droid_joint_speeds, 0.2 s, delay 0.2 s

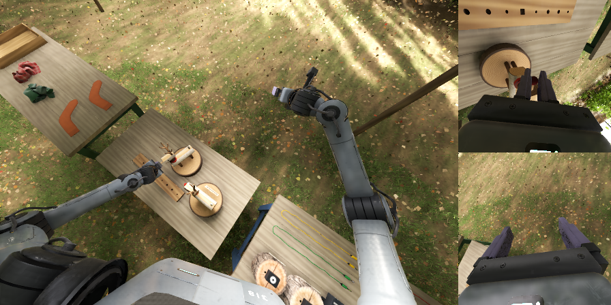R joints 52 20 -42 81 -43 -54 -96, 733 -99 1354, 75 16 -64, 10 -99 -13, 94. L joints -14 59 -34 95 -4 -45 25, 352 490 994, 42 32 -85, 47 73 50, 17. Torso joints 762. Base. Head 15 69. Camera 214 14 1870, 35 9 -93, 26 -97 0

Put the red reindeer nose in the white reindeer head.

[0.00, 0.00, 0.00, 0.00, 0.00, 0.00, 0.00, 0.00, 0.01, -0.01, 0.01, 0.00, -0.04, -0.03, 0.01, 0.83, 0.000, 0.000, 0.000, 0.00, 0.00, 0.00]
